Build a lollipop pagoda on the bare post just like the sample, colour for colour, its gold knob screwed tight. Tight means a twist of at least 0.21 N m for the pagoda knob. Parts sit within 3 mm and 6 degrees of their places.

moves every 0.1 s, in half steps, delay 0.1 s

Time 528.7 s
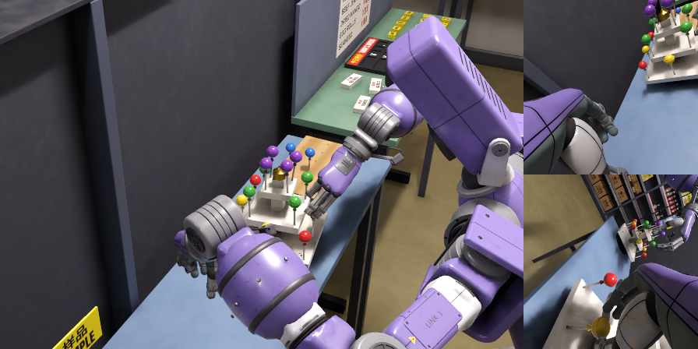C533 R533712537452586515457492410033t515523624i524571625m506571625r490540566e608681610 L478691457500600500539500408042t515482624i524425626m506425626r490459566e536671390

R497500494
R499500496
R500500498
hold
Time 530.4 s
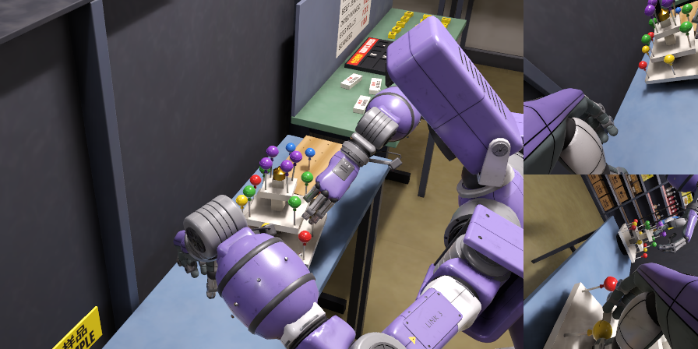C533 R532712534452586515457492410033t515523624i524571625m506571625r490540566e606681610 L478691457500600500539500408042t515482624i524425626m506425626r490459566e536671390

R513480502e511482504
R518466497500500498500e507472503
R511444496497500492500e498458498
R500428500495500483500e483456493
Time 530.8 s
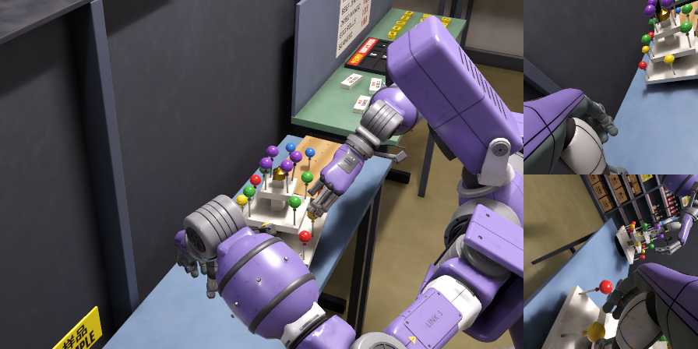C533 R535705534454587515457492410033t515523624i524571625m506571625r490540566e607676610 L478691457500600500539500408042t515482624i524425626m506425626r490459566e536671390

R490412504492500475500e471450487
R484408503490500467500
R474408504488500466500
R463418506488500466500
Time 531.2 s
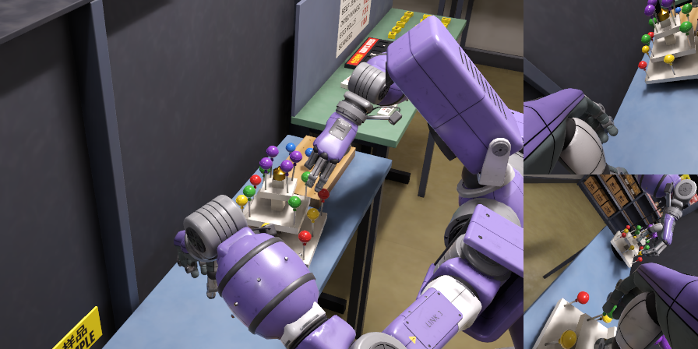C533 R532687535473596508455495411033t515523624i524571625m506571625r490540566e599666606 L478691457500600500539500408042t515482624i524425626m506425626r490459566e536671390

R441432510488500466500
R423448513490500467500
R425476513491500473500
R445498511495502481500e457488465
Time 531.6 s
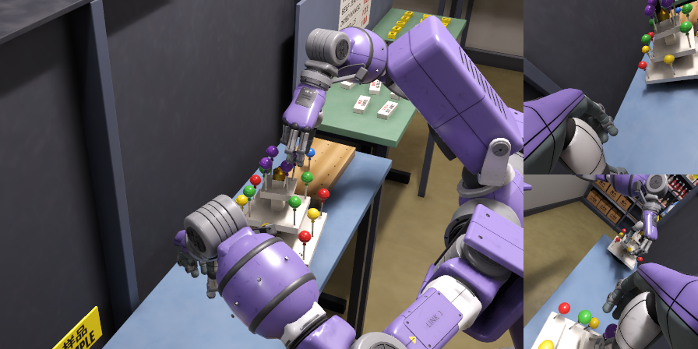C533 R520676537496600501455499411033t515523624i524571625m506571625r490540566e584661596 L478691457500600500539500408042t515482624i524425626m506425626r490459566e536671390

R471506509
hold
hold
hold
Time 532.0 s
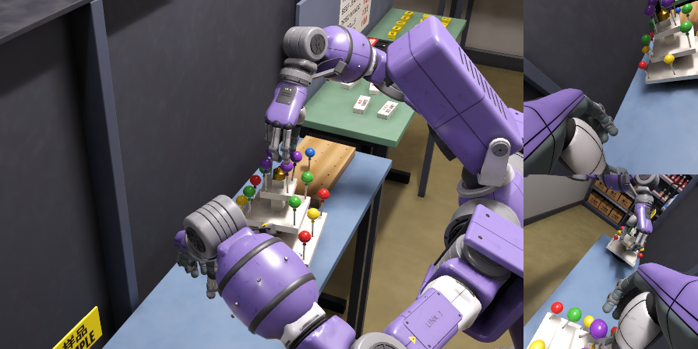C533 R516676538500600500455500411033t515523624i524571625m506571625r490540566e582660594 L478691457500600500539500408042t515482624i524425626m506425626r490459566e536671390

R497508496500500500500
R495516493
R494520489
R494518489
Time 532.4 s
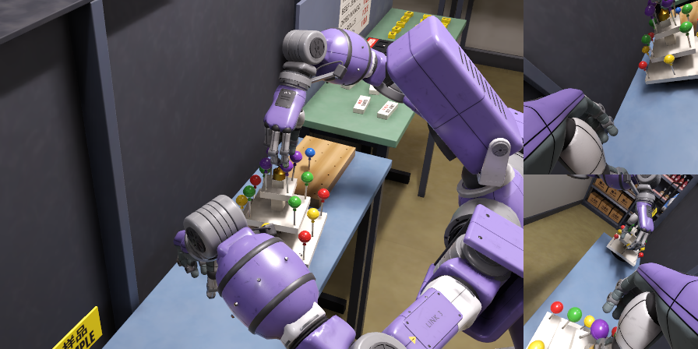C533 R515679536500600500455500411033t515523624i524571625m506571625r490540566e581661594 L478691457500600500539500408042t515482624i524425626m506425626r490459566e536671390

R494510491
R497504492
R499500494
R499500496
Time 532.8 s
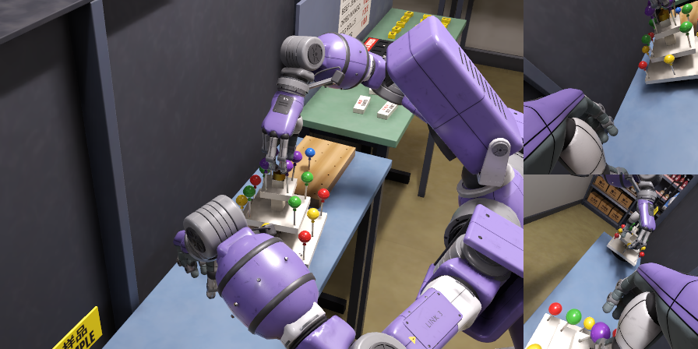C533 R515680535500600500455500411033t515523624i524571625m506571625r490540566e580661593 L478691457500600500539500408042t515482624i524425626m506425626r490459566e536671390

hold
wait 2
R499500496
R499500492
R499500492
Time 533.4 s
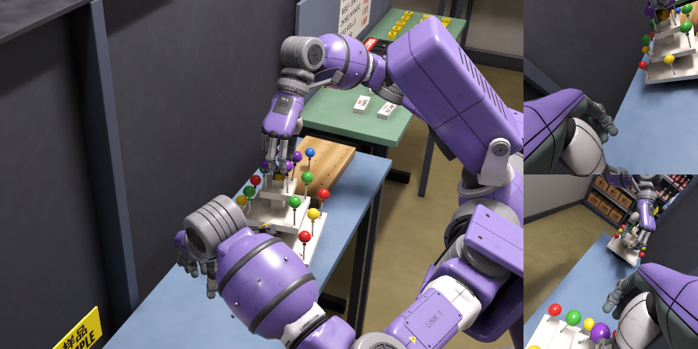C533 R515680534500600500455500411033t515523624i524571625m506571625r490540566e580661593 L478691457500600500539500408042t515482624i524425626m506425626r490459566e536671390

hold
R500500498
hold
hold
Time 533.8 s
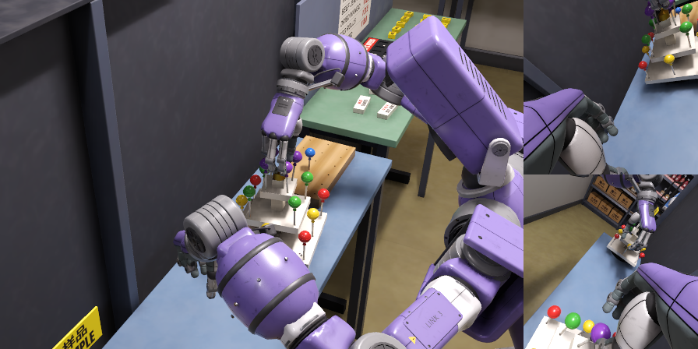C533 R514680533500600500455500411033t515523624i524571625m506571625r490540566e579661592 L478691457500600500539500408042t515482624i524425626m506425626r490459566e536671390

hold
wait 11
R501498504
R501494506
R501482504
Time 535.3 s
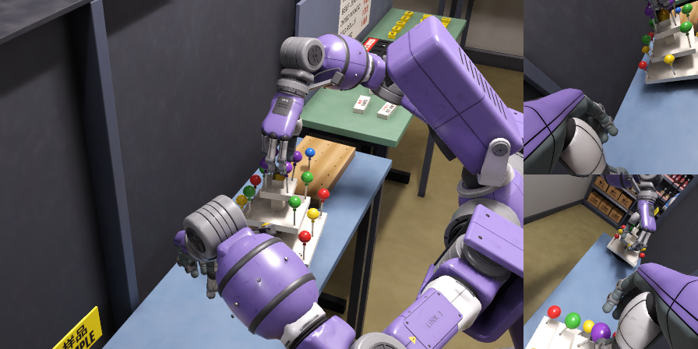C533 R514680534500600500455500411033t515523624i524571625m506571625r490540566e579661593 L478691457500600500539500408042t515482624i524425626m506425626r490459566e536671390

R500470502
R502458502t500504500i500498500m500498500r500500499
R505454507500502500500t500501500i500499500m500499500r499500500
R518466533500506500500t500504500i500498500m500498500r500500499
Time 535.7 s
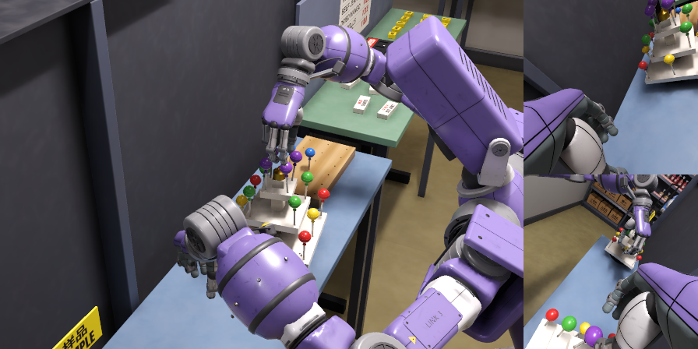C533 R515672535500600500454500411030t515525624i524570625m506570625r490540566e579657591 L478691457500600500539500408042t515482624i524425626m506425626r490459566e536671390

R532486559500510500500t500499500i500501500m500501500r500500501e547494537
R544502582500516500500i500501500
R548508593500520500500i500501500m500501500
R551512595500522500500
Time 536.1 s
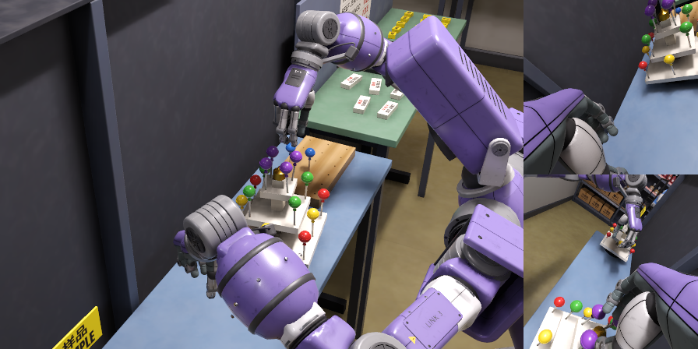C533 R523671550500600500445500416031t515524624i524570625m506570625r490540566e591659600 L478691458500600500539500408042t515482624i524425626m506425626r490459566e536671390

R551510597500524500500
R551508595500524498500e584514538
R551504597500526498500e580508531
R551502597502526500500e579508525
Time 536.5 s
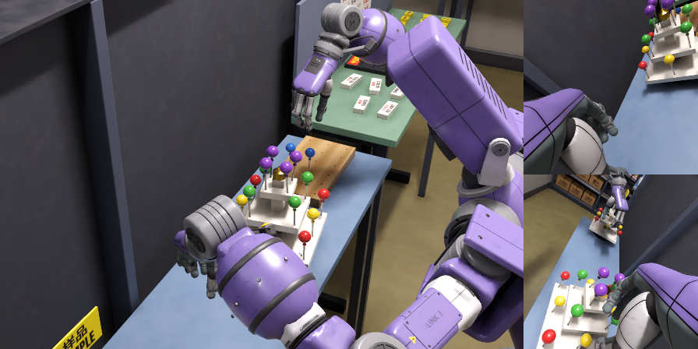C533 R534673570500600499431499428032t515524624i524570625m506570625r490540567e608662609 L478691457500600500539500408042t515482624i524425626m506425626r490459566e536671390

R551504595502526500500
R551504595500526498500
R551506595500524498500
R550514593502522500500
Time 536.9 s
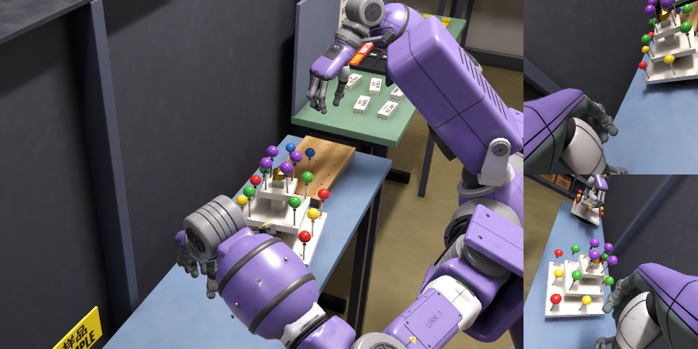C533 R544674590500600499419500441032t515524624i524570625m506570625r490540567e623665612 L478691457500600500539500408042t515482624i524425626m506425626r490459566e536671390

R548522589502520500500
R539534573500516500500
R525542551500512500500
R512530524
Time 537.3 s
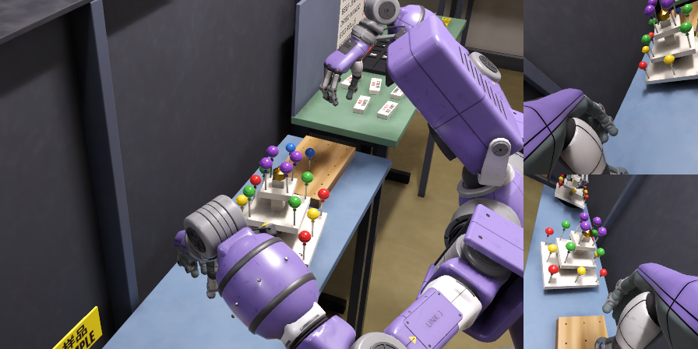C533 R552680605499600499412499452032t515524624i524570625m506570625r490540567e635670613 L478691458500600500539500408042t515482624i524425626m506425626r490459566e536671390

hold
hold
hold
hold
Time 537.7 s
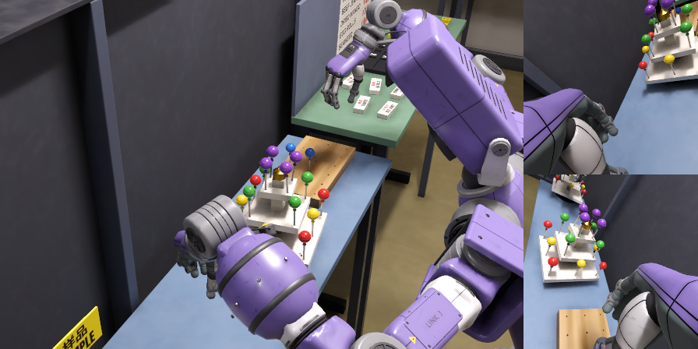C533 R553681606500600500412500452032t515524624i524570625m506570625r490540567e636671613 L478691457500600500539500408042t515482624i524425626m506425626r490459566e536671390

hold
hold
hold
hold
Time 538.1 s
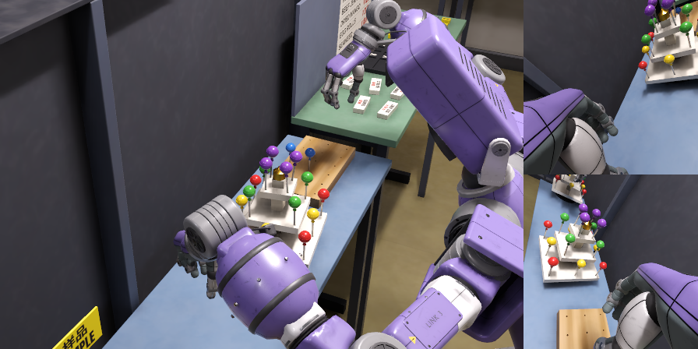C533 R553681606500600500412500452032t515524624i524570625m506570625r490540567e635671613 L478691457500600500539500408042t515482624i524425626m506425626r490459566e536671390

hold
hold
hold
hold
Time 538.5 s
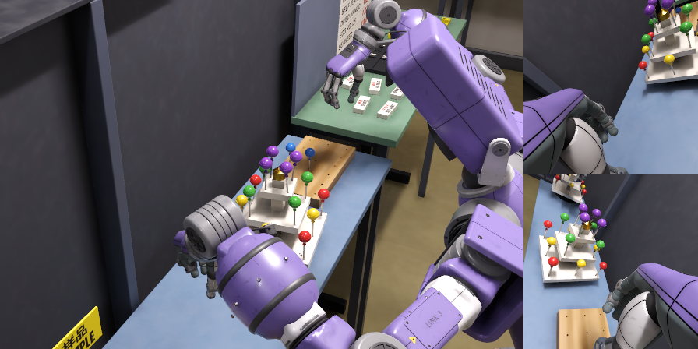C533 R553681606500600500412500452032t515524624i524570625m506570625r490540567e635671613 L478691457500600500539500408042t515482624i524425626m506425626r490459566e536671390

done
